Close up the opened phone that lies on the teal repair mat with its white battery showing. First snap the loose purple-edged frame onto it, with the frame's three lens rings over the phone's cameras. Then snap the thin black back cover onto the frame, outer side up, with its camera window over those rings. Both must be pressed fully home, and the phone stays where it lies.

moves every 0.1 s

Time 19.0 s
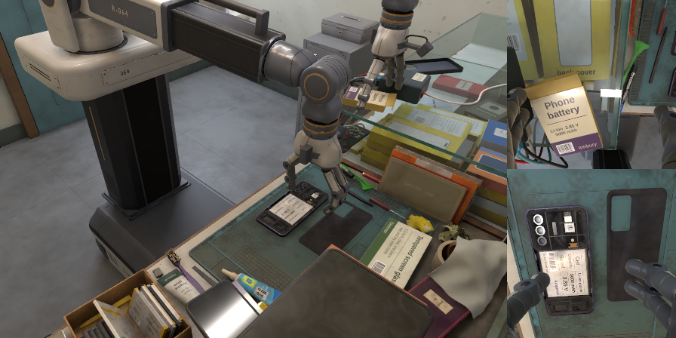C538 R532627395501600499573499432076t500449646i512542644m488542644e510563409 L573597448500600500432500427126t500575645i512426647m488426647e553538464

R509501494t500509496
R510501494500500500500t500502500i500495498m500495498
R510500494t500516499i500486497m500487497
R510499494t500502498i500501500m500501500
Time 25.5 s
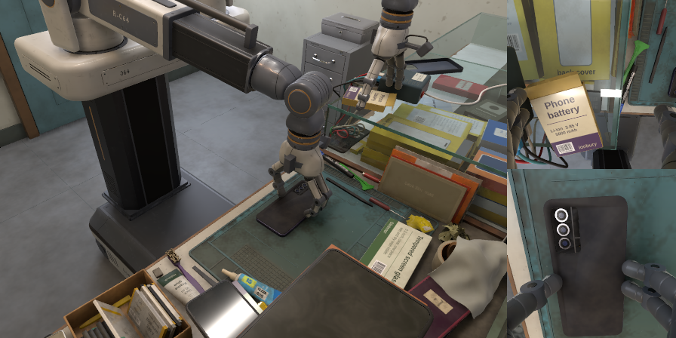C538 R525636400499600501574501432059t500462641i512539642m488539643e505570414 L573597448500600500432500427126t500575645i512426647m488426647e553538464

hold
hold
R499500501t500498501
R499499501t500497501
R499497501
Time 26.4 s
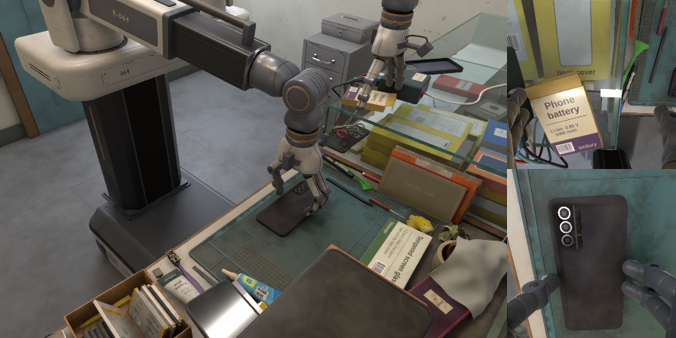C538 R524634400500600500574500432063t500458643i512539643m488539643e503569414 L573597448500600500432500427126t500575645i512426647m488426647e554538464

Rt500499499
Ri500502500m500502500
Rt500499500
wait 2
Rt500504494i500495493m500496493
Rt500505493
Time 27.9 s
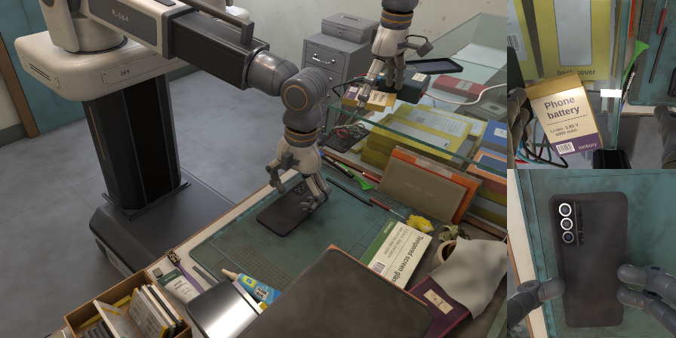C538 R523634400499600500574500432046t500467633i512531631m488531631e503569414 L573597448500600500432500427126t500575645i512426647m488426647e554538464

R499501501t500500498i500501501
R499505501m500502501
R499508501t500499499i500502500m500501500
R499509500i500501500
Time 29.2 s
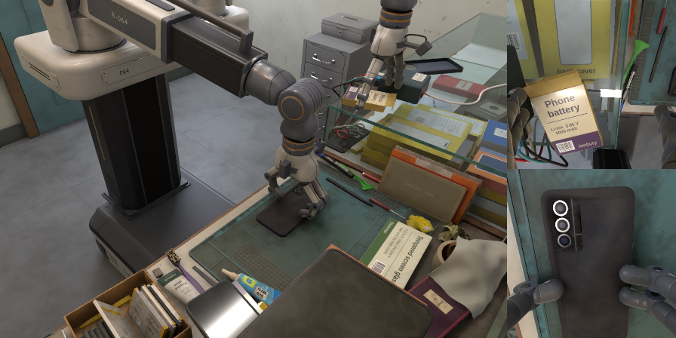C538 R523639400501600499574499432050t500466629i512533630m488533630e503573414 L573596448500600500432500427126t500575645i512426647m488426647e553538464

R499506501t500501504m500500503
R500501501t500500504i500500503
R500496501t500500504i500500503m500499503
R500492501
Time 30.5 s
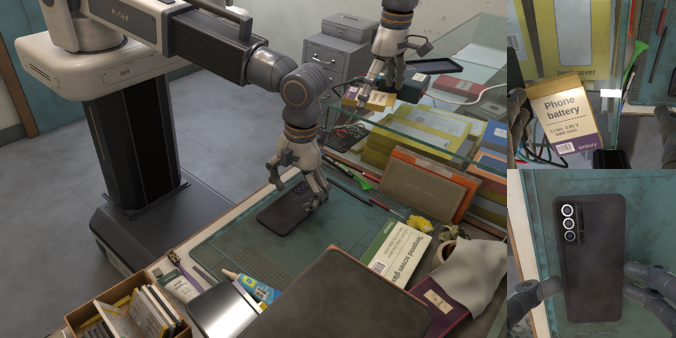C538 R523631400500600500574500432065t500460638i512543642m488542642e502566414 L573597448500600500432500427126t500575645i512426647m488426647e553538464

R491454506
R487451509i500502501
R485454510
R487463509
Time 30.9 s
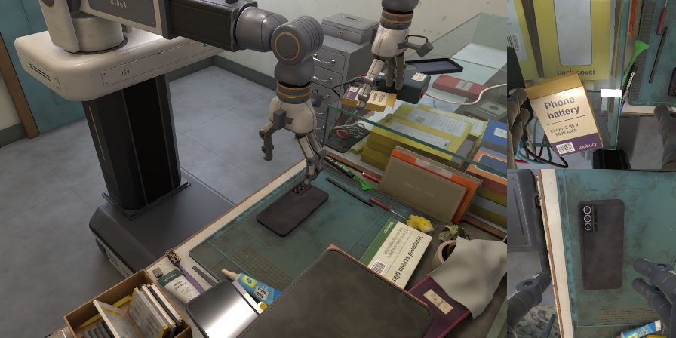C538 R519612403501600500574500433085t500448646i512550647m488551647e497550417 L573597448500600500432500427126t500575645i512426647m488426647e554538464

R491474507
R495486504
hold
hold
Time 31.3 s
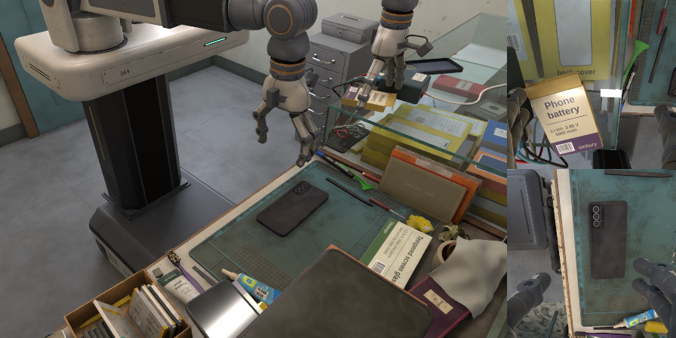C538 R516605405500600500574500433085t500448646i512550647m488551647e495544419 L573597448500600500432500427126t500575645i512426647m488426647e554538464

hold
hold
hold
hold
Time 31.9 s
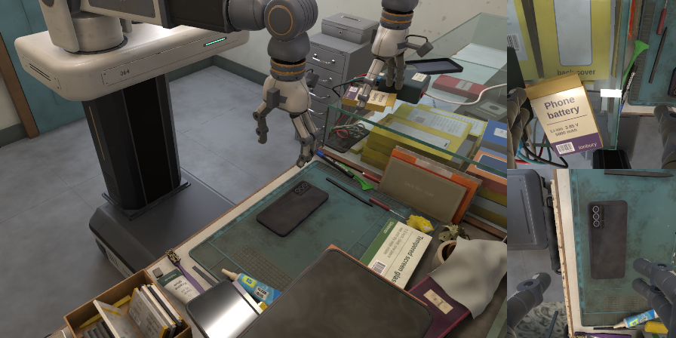C538 R516605405500600500574500433085t500448646i512550647m488551647e495545419 L573597448500600500432500427126t500575645i512426647m488426647e553538464

done
